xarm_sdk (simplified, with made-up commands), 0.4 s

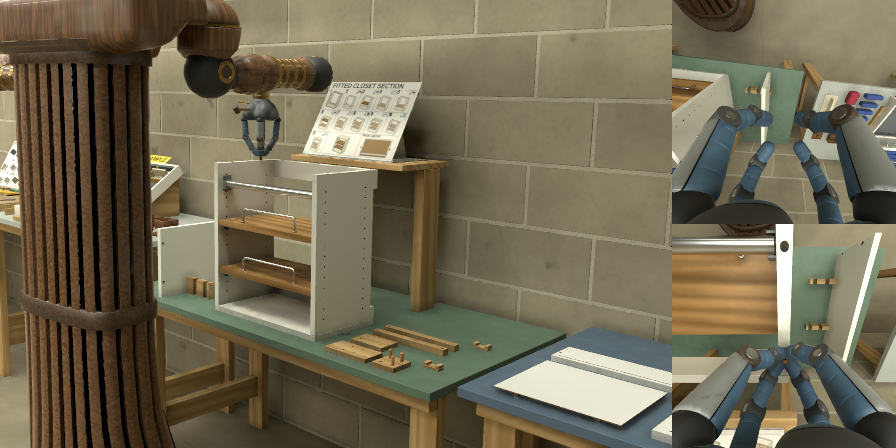R 715 162 530, 0 0 -100, 78 62 0, 3, tips 0 -9 178, 12 0 178, 0 13 178, -11 0 179. L 423 552 618, 20 0 -98, -69 71 -14, 50, tips 0 35 178, 35 0 179, 0 -35 178, -35 0 178. Base. Camera -1279 -1633 726, 79 58 -16, 59 -80 2
right.set_servo_cartesian([714.9, 161.9, 530.4, 179.9, -0.1, 128.3])
right.set_gripper_position(12)
right.move_thumb(0.0, -9.5, 178.5)
right.move_index(11.6, 0.4, 178.2)
right.move_middle(-0.1, 12.9, 178.2)
right.move_ring(-10.8, 0.1, 178.7)
left.set_servo_cartesian([422.9, 551.8, 618.1, -171.8, 8.3, -134.5])
left.set_gripper_position(218)
left.move_thumb(0.0, 34.8, 178.4)
left.move_index(34.9, -0.4, 178.5)
left.move_middle(-0.1, -35.0, 178.4)
left.move_ring(-34.5, -0.2, 178.4)
base.move(0.0, 0.0, 0.0)

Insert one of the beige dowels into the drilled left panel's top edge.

right.set_servo_cartesian([714.7, 161.9, 520.8, 180.0, 0.4, 128.3])
right.set_gripper_position(0)
right.move_thumb(0.0, 12.9, 162.9)
right.move_index(-20.3, -0.5, 153.5)
right.move_middle(0.0, -19.0, 154.5)
right.move_ring(21.8, 0.0, 153.5)
left.set_servo_cartesian([422.9, 552.1, 618.0, -171.8, 8.3, -134.5])
left.set_gripper_position(219)
left.move_thumb(0.0, 34.7, 178.4)
left.move_index(35.2, -0.3, 178.7)
left.move_middle(-0.2, -35.1, 178.3)
left.move_ring(-34.1, 0.5, 178.4)
base.move(0.0, 0.1, 0.0)
